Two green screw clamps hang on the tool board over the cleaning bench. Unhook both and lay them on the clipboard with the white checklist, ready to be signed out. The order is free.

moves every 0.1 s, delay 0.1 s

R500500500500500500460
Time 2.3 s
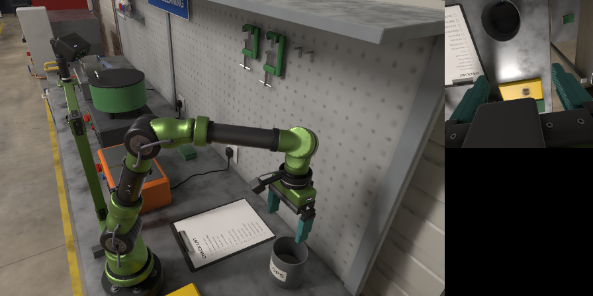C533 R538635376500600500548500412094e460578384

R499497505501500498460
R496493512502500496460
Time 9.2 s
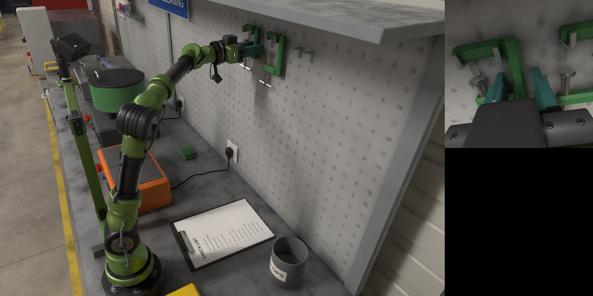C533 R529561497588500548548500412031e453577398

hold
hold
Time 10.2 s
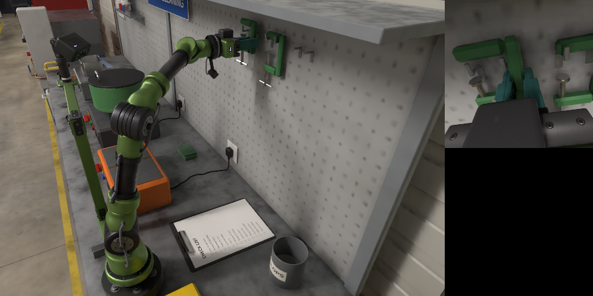C533 R525557495588500548548500412018e450576397

R472512479497500507500
R470523473494501512500
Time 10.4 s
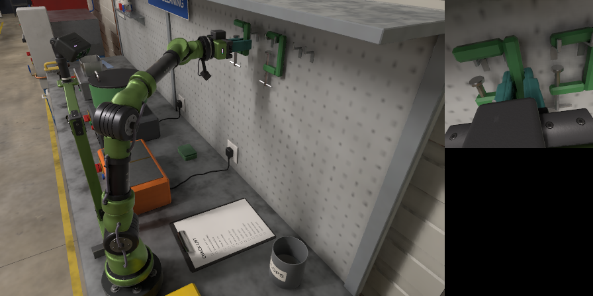C533 R519558491588503548548500412018e443575394

R474533470493501514500
R480541470493501515500
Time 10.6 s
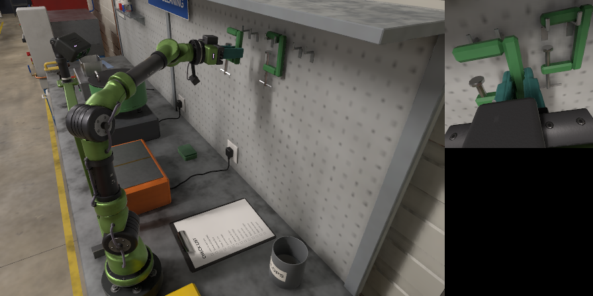C533 R512564485587514547548500412018e430574391

R486546470492501516500
R489549472492500516500
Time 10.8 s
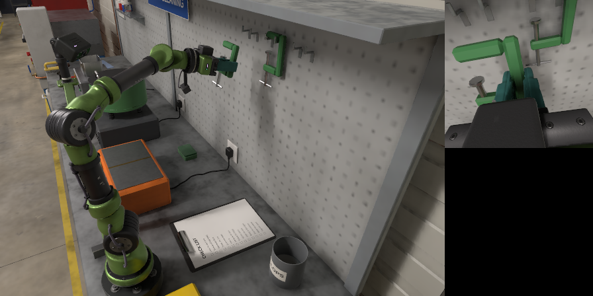C533 R508574478585526546547500412018e421575388

R492551473492500516500
R494552474492501516500
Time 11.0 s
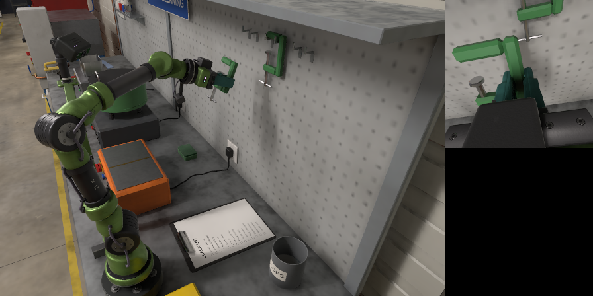C533 R506585472581539544548501412018e417576384

R496552476492501516500
R497552477492501515500
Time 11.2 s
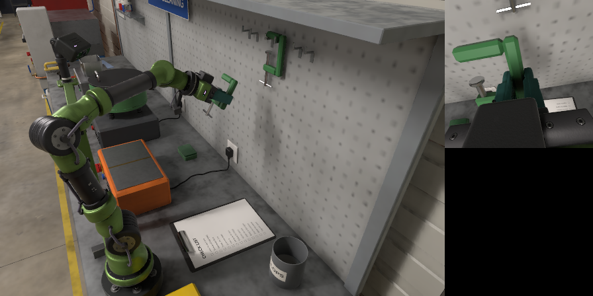C533 R505596466576551541547501412018e415576381

R497552478492501515500
R498552479493501516500
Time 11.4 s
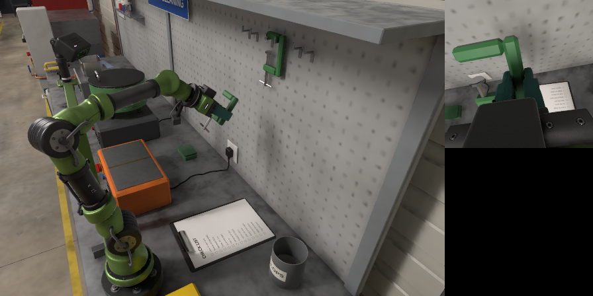C533 R504608461570562537546501411018e415576380

R499553480493500516500
R499553480492500515500
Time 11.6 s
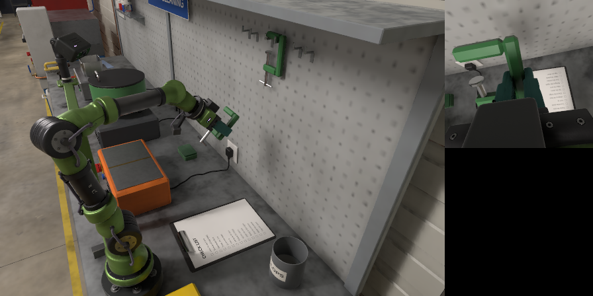C533 R504620457561572533546501411018e417576379

R499552481492501515500
R499552482492501515500
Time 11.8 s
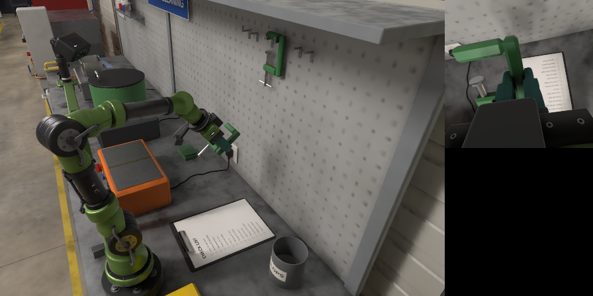C533 R504632452553580528546501411018e419575380

R499553483493500515500
R500553484493500515500
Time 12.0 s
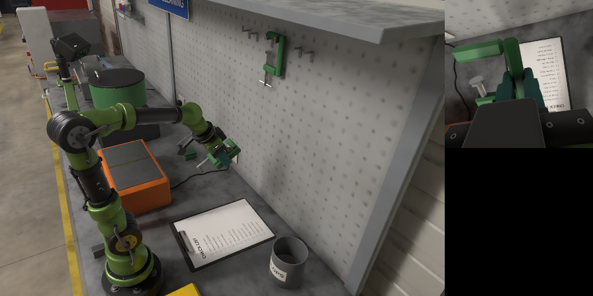C533 R504644448543587522545501411018e424575382

R500552486492501516500
R499552487492501516500
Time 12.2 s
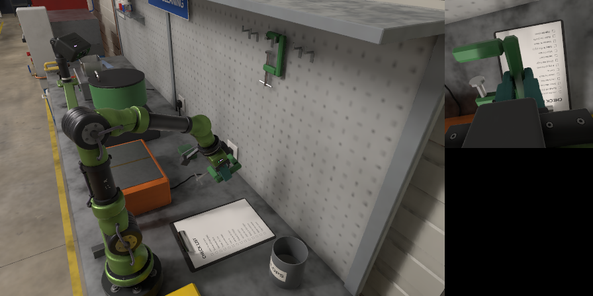C533 R504656445532593517545501411018e430574385

R499552488493501515500
R499552490493500514500
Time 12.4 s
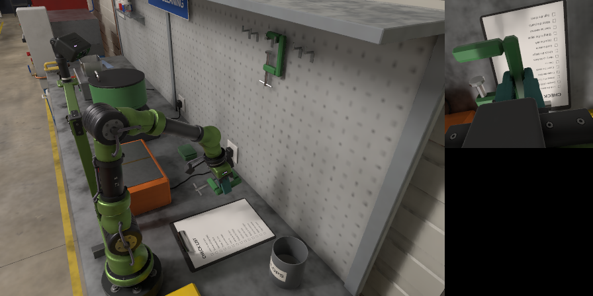C533 R503668442521597511544501410018e438574390

R499548492493500514500
R499543494494500512500
